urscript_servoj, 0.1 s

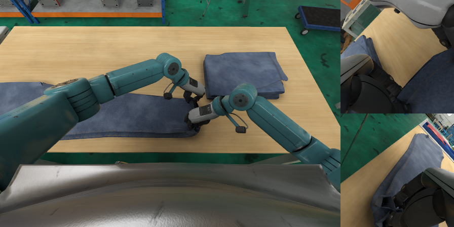R joints 20 35 -41 112 66 -70 -48, 328 -97 45, 0 6 -100, 0 100 6, 1, tips 14 39 125, 22 56 125, 3 54 126. L joints 59 4 -77 66 76 -53 -39, 442 -97 45, 0 0 -100, 0 100 0, 1, tips 16 -34 125, 20 -50 126, 4 -49 125. Torso joints 378. Base. Head 0 63. Camera 108 0 593, 45 0 -89, 0 -100 0
servoj([0.3418, 0.6174, -0.7073, 1.9576, 1.1480, -1.2143, -0.8329]) # right
rq_move(252) # right
set_thumb([0.014, 0.039, 0.125]) # right
set_index([0.022, 0.056, 0.125]) # right
set_middle([0.003, 0.054, 0.126]) # right
servoj([1.0283, 0.0678, -1.3447, 1.1476, 1.3214, -0.9256, -0.6732]) # left
rq_move(252) # left
set_thumb([0.016, -0.034, 0.125]) # left
set_index([0.020, -0.050, 0.126]) # left
set_middle([0.004, -0.049, 0.125]) # left
set_torso([0.378])
set_base([0.000, 0.000, 0.0000])
set_head([0.0000, 1.1076])

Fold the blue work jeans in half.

servoj([0.3948, 0.5992, -0.7157, 2.0297, 1.1262, -1.2866, -0.7246]) # right
rq_move(255) # right
set_thumb([0.017, 0.062, 0.116]) # right
set_index([0.020, 0.044, 0.121]) # right
set_middle([0.004, 0.046, 0.122]) # right
servoj([1.0539, 0.1350, -1.3167, 1.2657, 1.3302, -0.9652, -0.6251]) # left
rq_move(255) # left
set_thumb([0.018, -0.056, 0.116]) # left
set_index([0.019, -0.035, 0.119]) # left
set_middle([0.005, -0.043, 0.121]) # left
